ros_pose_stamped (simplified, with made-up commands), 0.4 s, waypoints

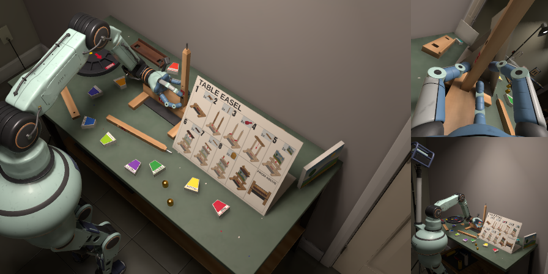R 525 -138 109, 3 -100 0, -99 -3 10, 42, tips 0 -28 146, 24 14 147, -27 16 147. Base. Camera -184 -900 1304, 43 39 -81, 67 -75 0
pose: {position: {x: 0.5253, y: -0.1380, z: 0.1085}, orientation: {x: 0.531, y: -0.464, z: 0.483, w: 0.519}}
gripper: {position: 0.0417}
thumb: {thumb_x: 0.0000, thumb_y: -0.0278, thumb_z: 0.1464}
index: {index_x: 0.0240, index_y: 0.0136, index_z: 0.1467}
middle: {middle_x: -0.0267, middle_y: 0.0160, middle_z: 0.1473}
base: {forward: 0.0000, left: 0.0000, turn_left: 0.000}

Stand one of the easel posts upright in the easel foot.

pose: {position: {x: 0.5300, y: -0.1369, z: 0.1389}, orientation: {x: 0.529, y: -0.465, z: 0.484, w: 0.519}}
gripper: {position: 0.0411}
thumb: {thumb_x: 0.0000, thumb_y: -0.0276, thumb_z: 0.1463}
index: {index_x: 0.0240, index_y: 0.0134, index_z: 0.1467}
middle: {middle_x: -0.0270, middle_y: 0.0126, middle_z: 0.1473}
base: {forward: 0.0001, left: 0.0000, turn_left: 0.000}
